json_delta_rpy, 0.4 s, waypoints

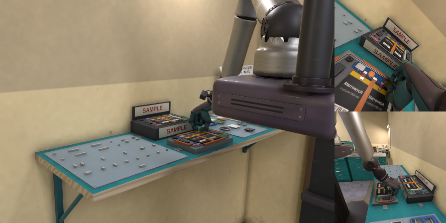R 495 -230 22, 0 0 -100, 100 -1 0, 0, tips 17 36 107, 18 58 108, 6 43 75, -10 40 67, -21 39 60. Base. Camera -255 677 355, 70 -68 -21, -69 -72 3

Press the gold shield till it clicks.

{"arm": {"position": {"x": -1.0, "y": 0.7, "z": -16.5}, "thumb": {"thumb_x": 0.6, "thumb_y": 0.5, "thumb_z": 0.3}, "index": {"index_x": 0.1, "index_y": -0.4, "index_z": 0.6}, "middle": {"middle_x": -0.1, "middle_y": 0.0, "middle_z": 0.2}, "little": {"little_x": -0.2, "little_y": 0.3, "little_z": -0.1}}, "base": {"forward": -0.1, "left": 0.1, "turn_left": 0.0}}
